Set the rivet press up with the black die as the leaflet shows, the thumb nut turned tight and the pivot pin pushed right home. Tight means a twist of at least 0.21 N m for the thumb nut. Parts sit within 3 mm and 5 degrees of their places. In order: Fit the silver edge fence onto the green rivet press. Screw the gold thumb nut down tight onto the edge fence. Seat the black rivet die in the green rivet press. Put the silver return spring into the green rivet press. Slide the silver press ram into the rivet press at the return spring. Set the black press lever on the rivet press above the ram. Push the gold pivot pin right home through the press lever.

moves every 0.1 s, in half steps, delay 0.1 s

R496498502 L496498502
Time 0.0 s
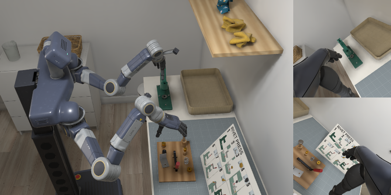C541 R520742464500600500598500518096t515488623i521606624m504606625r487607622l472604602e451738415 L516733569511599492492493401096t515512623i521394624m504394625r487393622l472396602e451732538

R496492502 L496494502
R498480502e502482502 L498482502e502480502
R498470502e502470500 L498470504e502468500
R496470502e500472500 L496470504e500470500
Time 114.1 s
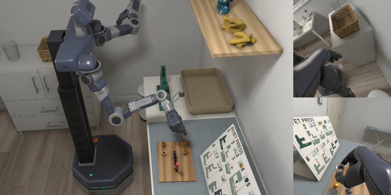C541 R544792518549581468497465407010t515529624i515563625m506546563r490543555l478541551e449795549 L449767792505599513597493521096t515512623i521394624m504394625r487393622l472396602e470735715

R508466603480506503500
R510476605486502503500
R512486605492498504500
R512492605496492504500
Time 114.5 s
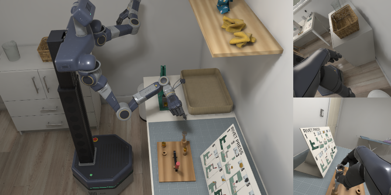C541 R547786541547577458496454411010t515529624i515563625m506546563r490543555l478541551e458791556 L449767792505599513597493521096t515512623i521394624m504394625r487393622l472396602e470735715

R510498605500488504500
R508502603504486504500e528480536
R506504603508486504500e524480536
R504506602510484505500e518484539
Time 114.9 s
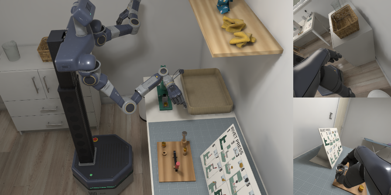C541 R549786565548580464506456411010t515529624i515563625m506546563r490543555l478541551e463787564 L449767792505599513597493521096t515512623i521394624m504394625r487393622l472396602e470734715

R500508602512480505500e512488539
R492510600516480505500
R484508599518478503500
R476506597518478503500
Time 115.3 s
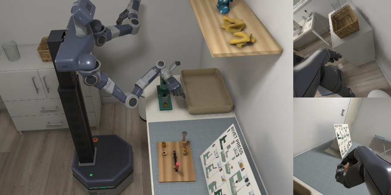C541 R548789588550584480521465409010t515529624i515563625m506546563r490543555l478541551e465785572 L449767792505599513597493521096t515512623i521394624m504394625r487393622l472396602e470734715

R468506594520478505500
R458504592522478503500
R451502587522478503500
R443500583524478503500
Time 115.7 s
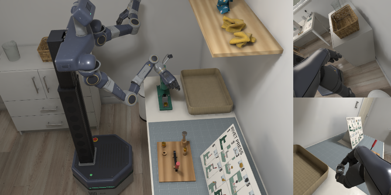C541 R540790610549587501537480409010t515529624i515563625m506546563r490543555l478541551e461787579 L449767792505599513597493521096t515512623i521394624m504394625r487393622l472396602e470734715

R437498578524478503500
R438498570522480501500
R442502561520484501500t500510498e484510507
R453506543514488501500
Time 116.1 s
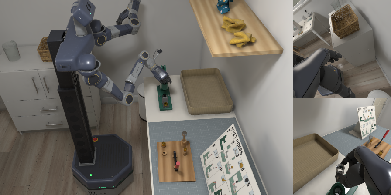C541 R526790627547586523550496414010t515529624i515563625m506546563r490543555l478541551e456790581 L449767792505599513597493521096t515512623i521394624m504394625r487393622l472396602e470735715

R468510526510490503500
R483506513
R494502502
hold
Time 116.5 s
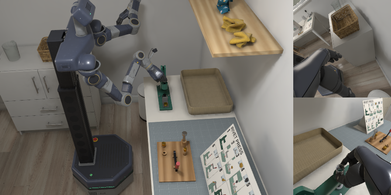C541 R522792631544585528554500416010t515529624i515563625m506546563r490543555l478541551e454791581 L449767792505599513597493521096t515512623i521394624m504394625r487393622l472396602e470734715

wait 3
R498498496
hold
R498498496
hold
hold
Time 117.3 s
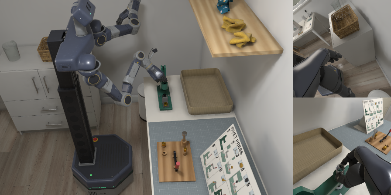C541 R522792631544585528554500416010t515529624i515563625m506546563r490543555l478541551e454791581 L449767792505599513597493521096t515512623i521394624m504394625r487393622l472396602e470734715

hold
R498508498
R498518498
R498518498
R498512498
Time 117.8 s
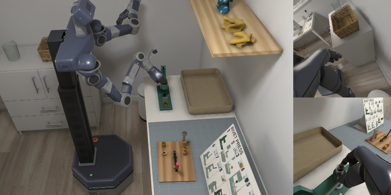C541 R522795631544585528554500416010t514529624i515563625m506546563r490543555l478541551e453792580 L449767792505599513597493521096t515512623i521394624m504394625r487393622l472396602e470734715

R500508498
R504504500
R502500502502500500500
R496498504
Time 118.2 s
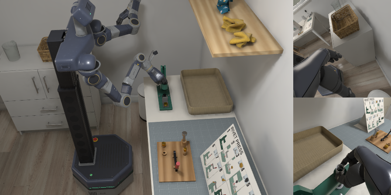C541 R523796632544585529554500416010t514529624i515563625m506546563r490543555l478541551e453792580 L449767792505599513597493521096t515512623i521394624m504394625r487393622l472396602e470734715

R492498502
R490498497
R490500495
R492500494
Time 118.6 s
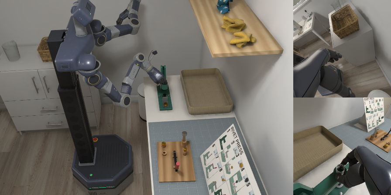C541 R522796631544585529554500416010t514530624i515563625m506546563r490543555l478541551e452792580 L449767792505599513597493521096t515512623i521394624m504394625r487393622l472396602e470734715

R496498492
R500500492
R502500494
R504500494
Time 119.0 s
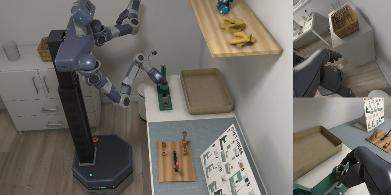C541 R522796631544585529554501416010t515529624i515563625m506546563r490543555l478541551e452793580 L449767792505599513597493521096t515512623i521394624m504394625r487393622l472396602e470734715

R506498498
R504498500
R500498502
R496500502
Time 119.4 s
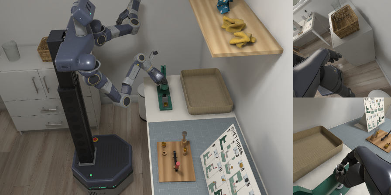C541 R523796631544585529554501416010t514529624i515563625m506546563r490543555l478541551e453792580 L449767792505599513597493521096t515512623i521394624m504394625r487393622l472396602e470734715

R494502500
R494502498
Rt502511497
hold
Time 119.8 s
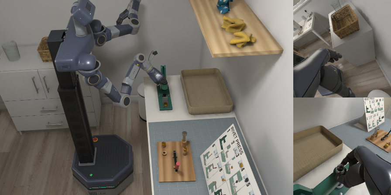C541 R522796631544585529554501416010t515529624i515563625m506546563r490543555l478541551e452793580 L449767792505599513597493521096t515512623i521394624m504394625r487393622l472396602e470734715

hold
Rt501505499i501495499
Rt499500500i500499500
Rt500498500i500501500
Rt500497500i500503500
R498500498t500496500i500504500
Rt500493500i500508500m500500502r500499502l500499502
Rt500492500i500509500m500498507r501496503l501497503
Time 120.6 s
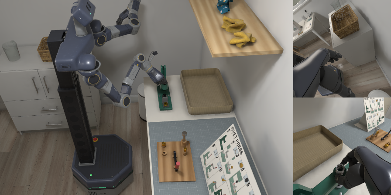C541 R522797631544585529554501416018t515524625i515568626m506546563r490543556l478541551e452793580 L449767792505599513597493521096t515512623i521394624m504394625r487393622l472396602e470734715

Rm500498507r500499505l501498505
Rt500497500m500499507r500499504
Rm500500505r500500506
Rl500500502
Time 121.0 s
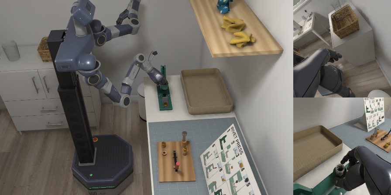C541 R522797631544585529554501416026t515518625i515575626m506544572r490540562l479539556e452793580 L449767792505599513597493521096t515512623i521394624m504394625r487393622l472396602e470734715

Rr500500504
R496492496m500500501l500500502
R492480494
R489466491l501500502
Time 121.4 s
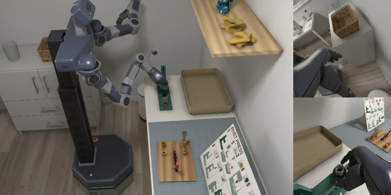C541 R522795631544585529554501416027t515518625i515575626m506544574r490540566l478539559e452792580 L449767792505599513597493521096t515512623i521394624m504394625r487393622l472396602e470734715

R487454491
R490454473502500496500
R500466442509496491500
R507480414513494487500
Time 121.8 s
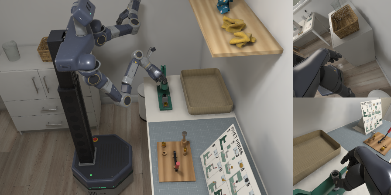C541 R520786625547583532555501417027t515518625i515575626m506544574r490540566l479539560e452793578 L449767792505599513597493521096t515512623i521394624m504394625r487393622l472396602e470734715

R512488399515496485500
R516494395515496483500
R518498395515496483500
R516500397513498485500
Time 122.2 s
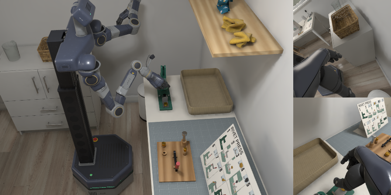C541 R525784602554572543559504419027t515518625i515575626m506544574r490540566l479539560e438801565 L449767792505599513597493521096t515512623i521394624m504394625r487393622l472396602e470734715

R516504397511500487500
R518506397509500489500
R518508395507502490500
R518510397504504492500
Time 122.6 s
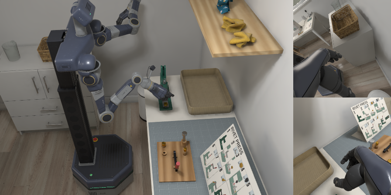C541 R529785580560564547559504419027t515518625i515575626m506544574r490540566l479539560e425803561 L449767792505599513597493521096t515512623i521394624m504394625r487393622l472396602e470734715

R518514399502506492500
R516516399500508494500
R514518399498508496500
R514520399498508496500
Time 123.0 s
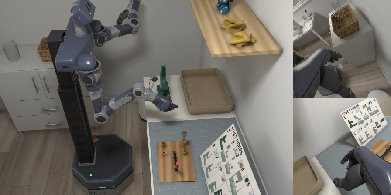C541 R534788558565561545555502417027t515518625i515575626m506544574r490540566l479539560e422804561 L449767792505599513597493521096t515512623i521394624m504394625r487393622l472396602e470734715

R514520397498508496500
R512520397500506496500
R510522398500504496500
R510522404500504496500
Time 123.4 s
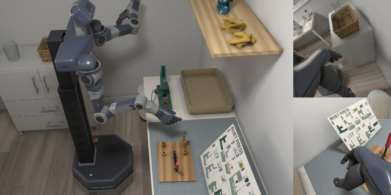C541 R537793536568560542552501415027t515518625i515575626m506544574r490540566l479539560e424803560 L449767792505599513597493521096t515512623i521394624m504394625r487393622l472396602e470734715

R509522414500504496500e515496479
R508522432502502496500
R507524452
R504518472500502498500
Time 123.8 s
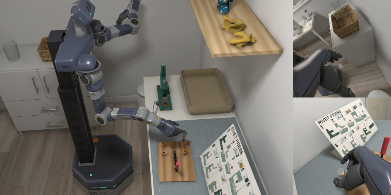C541 R539798521570558542551500414027t515518625i515575626m506544574r490540566l479539560e427803556 L449767792505599513597493521096t515512623i521394624m504394625r487393622l472396602e470734715

R501508490
hold
hold
hold
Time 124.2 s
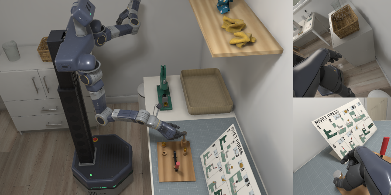C541 R540799520571557541550500414027t515518625i515575626m506544574r490540566l479539560e427803556 L449767792505599513597493521096t515512623i521394624m504394625r487393622l472396602e470734715

hold
hold
R498500500
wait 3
R506514502
R511530509
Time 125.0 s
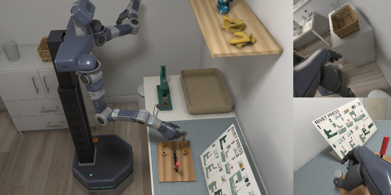C541 R540801520571557541550500414027t515518625i515575626m506544574r490540566l479539560e427803556 L449767792505599513597493521096t515512623i521394624m504394625r487393622l472396602e470734715

R513534509
R514528507
R512524507
R508522504
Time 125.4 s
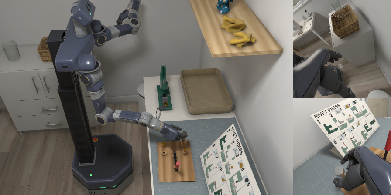C541 R544807522571558541550500414027t515518625i515575626m506544574r490540566l479539560e427803557 L449767792505599513597493521096t515512623i521394624m504394625r487393622l472396602e470734715

R504512502
R500504500
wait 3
Rt500505500i500495500
Rt500506500i500494500
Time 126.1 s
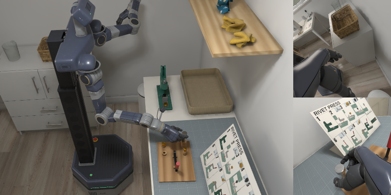C541 R544809523571558541550500414026t515518625i515575626m506544574r490540566l479539560e426803557 L449767792505599513597493521096t515512623i521394624m504394625r487393622l472396602e470734715

Ri500494500
Rt500505500i500494500
Rt500505500i500494500
Rt500505500i500499500
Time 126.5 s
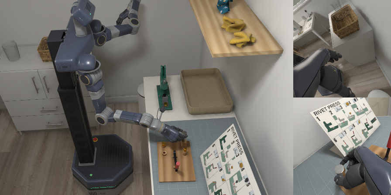C541 R544809523571558541550500414016t515525625i515568626m506544574r490540566l479539560e426803557 L449767792505599513597493521096t515512623i521394624m504394625r487393622l472396602e470734715

Rt500501499i500497499
Rt500508498i501489497m500500499r500500499l500500499
Rt501515496i502481495m500500497r500500497l500500497
Rt502521494i503478493l501500497
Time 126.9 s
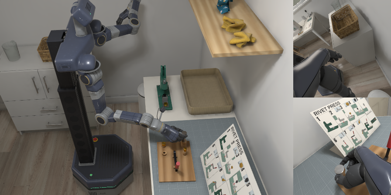C541 R544809523571558541550500414014t515526624i515566626m506544574r490540566l479539559e426803557 L449767792505599513597493521096t515512623i521394624m504394625r487393622l472396602e470734715

Rm500500497r500500497
Rm500500497r500500497l501501497
Rm500500497
Rm500500497r500500497l500500498
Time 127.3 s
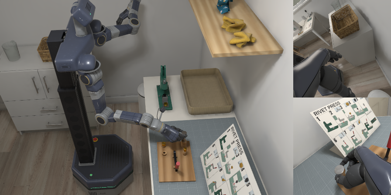C541 R544809523571557541550500414013t515526624i515565625m507544569r490540561l479540555e426803557 L449767792505599513597493521096t515512623i521394624m504394625r487393622l472396602e470734715

Rm500500497r500500497l500500498
R498496500
R498478500m500500497r500501497l500501498
R498460498
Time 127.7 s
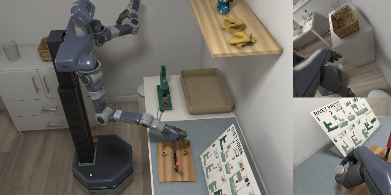C541 R544808523571558541550500414013t514527624i515565625m507544566r490540558l479540553e427803557 L449767792505599513597493521096t515512623i521394624m504394625r487393622l472396602e470734715

R498448498
R498446500m500501498r499501499l500501499
R498446506500500498500
R499450518500500496500
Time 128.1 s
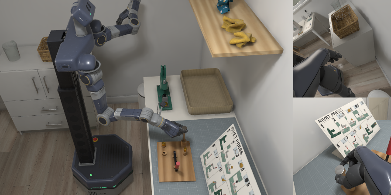C541 R545796524571557541550500414014t514526624i515565625m507545563r490542556l478541551e430802555 L449767792505599513597493521096t515512623i521394624m504394625r487393622l472396602e470734715

R501458548496502494500r500502499
R503462578494504492500
R502468594494504492500
R500468600492506492500
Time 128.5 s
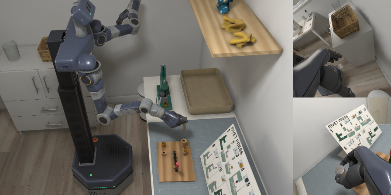C541 R546788539575555537548494412014t514526624i515565625m507545563r490543556l478541551e428803559 L449767792505599513597493521096t515512623i521394624m504394625r487393622l472396602e470734715

R496470600492506492500
R492470598492506494500
R486470595492506496500
R482468595494506498500
